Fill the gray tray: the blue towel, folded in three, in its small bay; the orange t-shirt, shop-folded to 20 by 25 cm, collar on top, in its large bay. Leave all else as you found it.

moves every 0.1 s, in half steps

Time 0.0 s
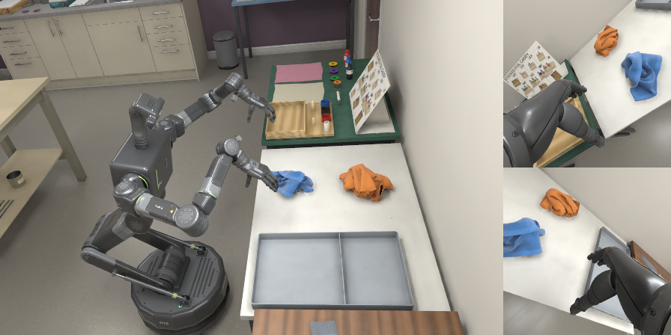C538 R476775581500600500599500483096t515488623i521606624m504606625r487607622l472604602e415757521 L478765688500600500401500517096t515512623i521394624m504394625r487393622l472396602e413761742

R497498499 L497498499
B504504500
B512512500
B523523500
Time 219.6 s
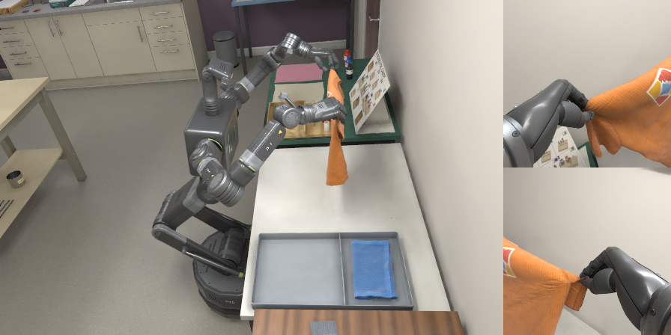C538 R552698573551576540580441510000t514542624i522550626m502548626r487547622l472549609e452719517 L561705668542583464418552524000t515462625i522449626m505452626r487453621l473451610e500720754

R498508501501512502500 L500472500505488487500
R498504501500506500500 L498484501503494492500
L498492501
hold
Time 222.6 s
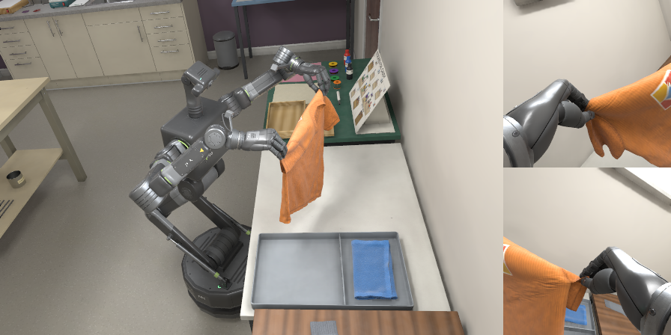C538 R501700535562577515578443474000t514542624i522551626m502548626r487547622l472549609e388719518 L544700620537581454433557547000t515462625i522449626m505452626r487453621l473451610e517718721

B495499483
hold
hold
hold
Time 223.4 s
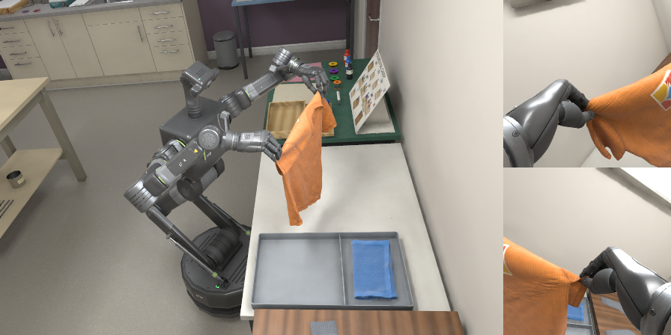C538 R497700533562577513577443472000t514542624i522551626m502548626r487547622l472549609e383719519 L542700617536581453434558549000t515462625i522449626m505452626r487453621l473451610e518718719

R500498500
hold
hold
hold
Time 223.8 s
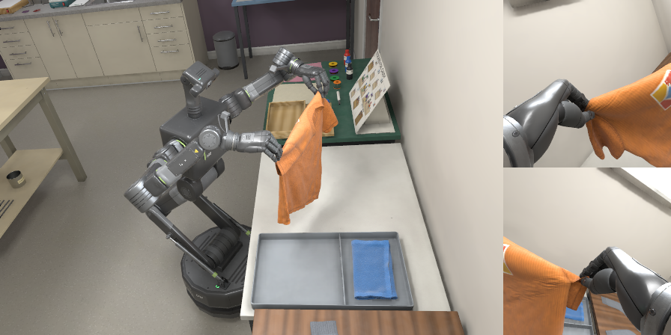C538 R497700533562577513577443472000t514542624i522551626m502548626r487547622l472549609e383719519 L543700617536581453434557549000t515462625i522449626m505452626r487453621l473451610e518718719

hold
hold
hold
hold
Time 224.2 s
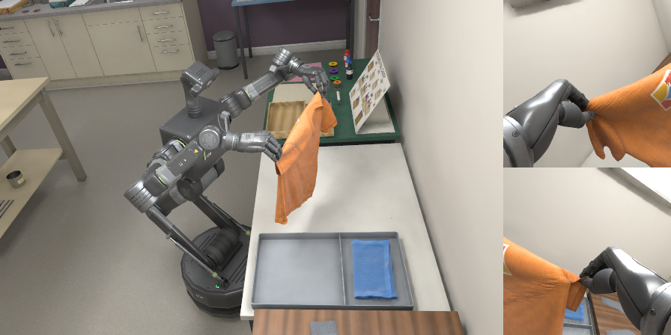C538 R497700533562577513577443472000t514542624i522551626m502548626r487547622l472549609e383719519 L543700617536581453434557549000t515462625i522449626m505452626r487453621l473451610e518718719

R497502508 L507502497500504500500
R494508516501502502500 L518508492502506499500
R493516525502502506500 L531516487502510499500
R492520532503504507500 L539520484502514499500
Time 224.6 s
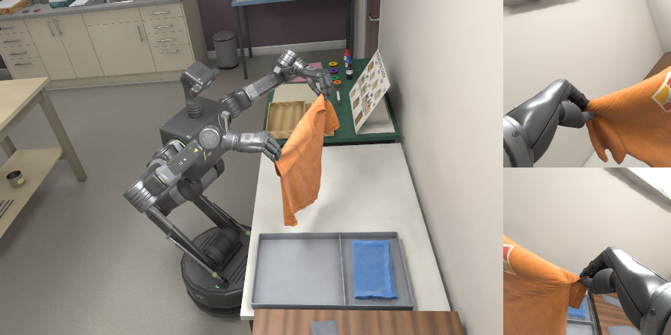C538 R496703536561578513578445470000t514542624i522551626m502548626r487547622l472549609e382719519 L547703615533581452437557553000t515462625i522449626m505452626r487453621l473451610e518719718

R491520534503504507500 L544524481502516499500
R489522535502504506500 L546524480504518498500
R487522536502502506500 L543524479504518498500
R488524533503502507500 L543522477504516498500
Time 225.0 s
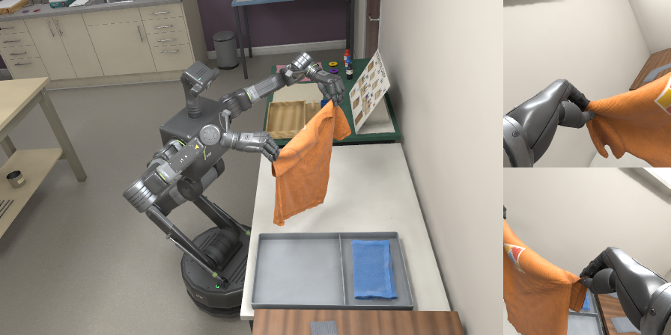C538 R494708543558581513579449467000t514542624i522551626m502548626r487547622l472549609e382719519 L556708610528582451444556561000t515462625i522449626m505452626r487453621l473451610e520724716

R488524533503502507500 L544522477502516499500
R489522535503504507500 L545522479502516499500
R489522535503504507500 L543522479502516499500e508510479
R491522534503502507500 L543522479504516498500
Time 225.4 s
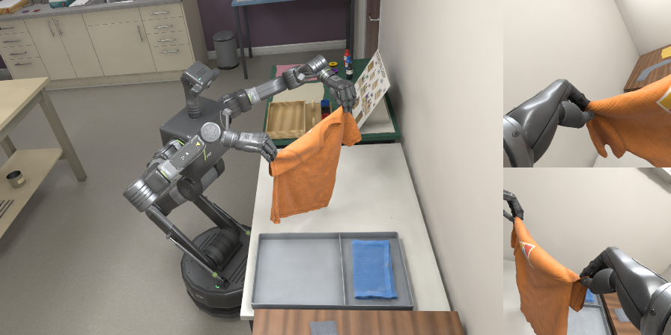C538 R492713549554583514581453464000t514542624i522551626m502547626r487547622l472549609e382718519 L565713606522583449451555568000t515462625i522449626m505452626r487453621l473451610e522727712

R489524535503502507500 L543522479504516498500
R490522533502504506500 L543522479504516498500
R490518528502504506500 L536520482502514499500
R492512521 L525512487500510500500
